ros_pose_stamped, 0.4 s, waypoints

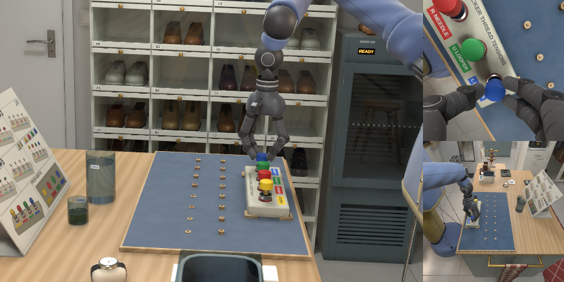R 528 -250 99, -1 0 -100, 89 -46 -1, 25, tips 0 -24 177, 15 22 178, -15 25 178. Camera 563 1376 610, 6 -96 -29, -100 -8 4
pose: {position: {x: 0.5279, y: -0.2502, z: 0.0989}, orientation: {x: -0.854, y: -0.521, z: 0.003, w: 0.001}}
gripper: {position: 0.0253}
thumb: {thumb_x: 0.0000, thumb_y: -0.0243, thumb_z: 0.1767}
index: {index_x: 0.0152, index_y: 0.0221, index_z: 0.1777}
middle: {middle_x: -0.0152, middle_y: 0.0249, middle_z: 0.1780}

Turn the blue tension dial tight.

pose: {position: {x: 0.5293, y: -0.2487, z: 0.0983}, orientation: {x: -0.985, y: -0.170, z: 0.003, w: -0.001}}
gripper: {position: 0.0067}
thumb: {thumb_x: 0.0000, thumb_y: -0.0042, thumb_z: 0.1683}
index: {index_x: 0.0152, index_y: 0.0088, index_z: 0.1726}
middle: {middle_x: -0.0152, middle_y: 0.0083, middle_z: 0.1728}
